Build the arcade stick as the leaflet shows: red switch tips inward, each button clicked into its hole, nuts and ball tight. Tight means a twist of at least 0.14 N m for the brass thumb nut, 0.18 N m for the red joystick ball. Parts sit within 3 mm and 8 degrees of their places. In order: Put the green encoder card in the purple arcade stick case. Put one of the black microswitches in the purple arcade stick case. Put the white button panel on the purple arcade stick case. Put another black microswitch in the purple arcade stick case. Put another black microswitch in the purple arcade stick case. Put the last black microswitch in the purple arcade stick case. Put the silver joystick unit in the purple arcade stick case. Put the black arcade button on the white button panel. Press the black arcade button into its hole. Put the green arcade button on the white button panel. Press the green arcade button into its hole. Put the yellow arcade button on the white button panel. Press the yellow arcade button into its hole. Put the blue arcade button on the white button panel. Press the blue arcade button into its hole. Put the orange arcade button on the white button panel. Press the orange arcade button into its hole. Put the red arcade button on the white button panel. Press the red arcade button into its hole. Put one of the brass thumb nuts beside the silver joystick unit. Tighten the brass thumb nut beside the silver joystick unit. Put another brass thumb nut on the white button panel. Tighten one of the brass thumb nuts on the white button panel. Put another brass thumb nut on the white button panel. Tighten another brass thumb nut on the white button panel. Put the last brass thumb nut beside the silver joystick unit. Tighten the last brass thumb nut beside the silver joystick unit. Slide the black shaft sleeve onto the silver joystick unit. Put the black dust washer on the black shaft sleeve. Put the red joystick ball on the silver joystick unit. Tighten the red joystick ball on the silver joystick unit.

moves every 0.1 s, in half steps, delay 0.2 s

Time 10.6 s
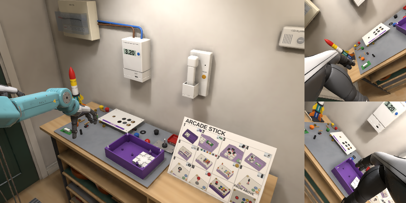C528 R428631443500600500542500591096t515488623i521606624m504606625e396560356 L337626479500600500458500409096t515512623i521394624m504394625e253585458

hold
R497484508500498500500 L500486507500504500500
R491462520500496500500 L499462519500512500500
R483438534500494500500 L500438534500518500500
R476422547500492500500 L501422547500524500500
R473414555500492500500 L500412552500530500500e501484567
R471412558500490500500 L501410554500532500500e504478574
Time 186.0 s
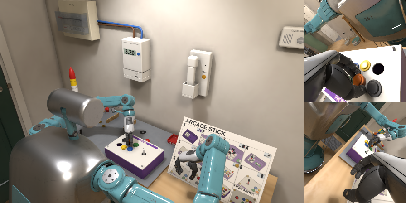C528 R535675419500600500424500565037t516520624i524573625m507573625e528653347 L469687492500600500481500598027t516474624i524433625m507432625e400653532

Lt500497500i500502500m500502500
Lt500501500i500499500m500499500
Lt500501500i500499500
Lt500502500i500498500m500498500
Lt500502500i500498500m500497500
hold
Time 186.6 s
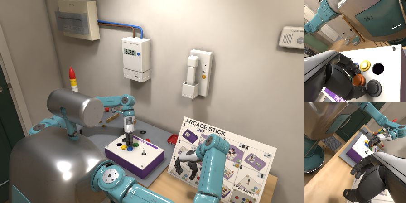C528 R535675419500600500424500565037t516520624i524573625m507573625e528653347 L469687492500600500481500598031t515477624i524431626m507431625e400653532

Li500498500
Lt500499500i499500500m500501500
L499496498
L501492497t500497500i500504500m500503500
L502488499i500502500m500501500
L500490500t500493499i500504499m500503499
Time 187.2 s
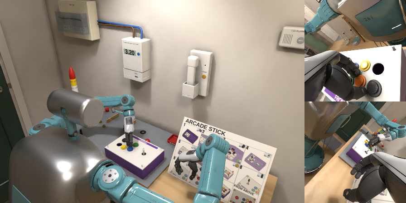C528 R535675419500600500424500565037t516520624i524573625m507573625e529653347 L469687492500600500481500598032t515477624i524430626m507429625e400652531

L500494500t500499500i500501500m500501500
Lt500496499i500503499m500503499
Lt500500501i500501500m500501500
Lt500498500
Lt500494499i500503500m500502500
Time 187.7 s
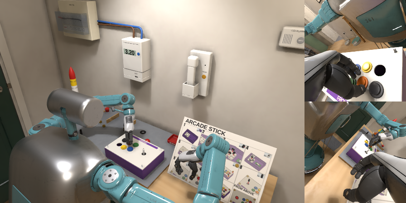C528 R535675419500600500424500565037t516520624i524573625m507573625e528653347 L469685492500600500482500598023t515472624i524435625m506433625e401652531

Lt500496500m500504500
Li500504500
Lm500504501
Lt500497499m500501500
Lt500499500m500501500
L500504500m500501500
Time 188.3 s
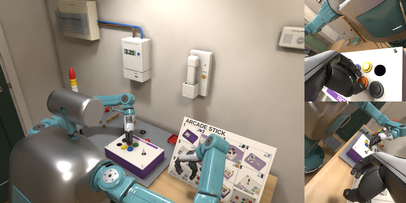C528 R535675419500600500424500565037t516520624i524573625m507573625e528653347 L469685492500600500482500598014t515467624i524439625m506438625e401652531

L500510500
L500512500t500501500
L500510500
L500510500
L498512501
hold
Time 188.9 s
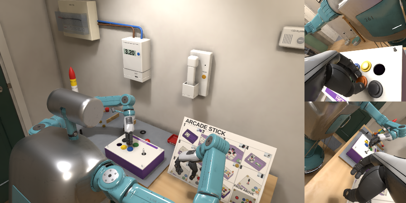C528 R535675419500600500424500565037t516520624i524573625m507573625e528653347 L469686492500600500481500598014t515467624i524439625m506438625e401653531

hold
L496486500501498502500e498484501
L490464499501494502500e490472504
L471458499500482500500t500496499i500501500m500503499e464476513
L451470498499470498500t500500501i500500501m500501500e434484523
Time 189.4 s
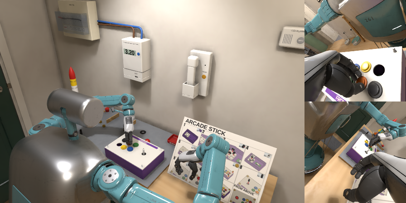C528 R535675419500600500424500565037t516520624i524573625m507573625e529653347 L468683492500600501480499598014t515468624i524439625m506438625e400650532

L441480497497464499500e418486523
L440484498498462501500t500502500i500499500m500499500
L440486498500462500500m500499500
L441486497500462500500
L444486497498464501500
